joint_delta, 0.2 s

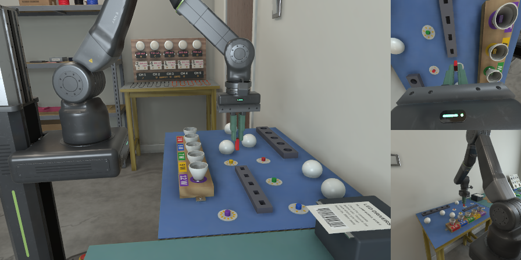R joints 12 41 93 0 46 80, 507 -161 903, 0 0 -100, -100 4 0, 8. Torso joints 472. Base. Camera 316 -899 1148, 10 95 -29, 99 -11 -2

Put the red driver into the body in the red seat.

R450459558501485545498 B500500500
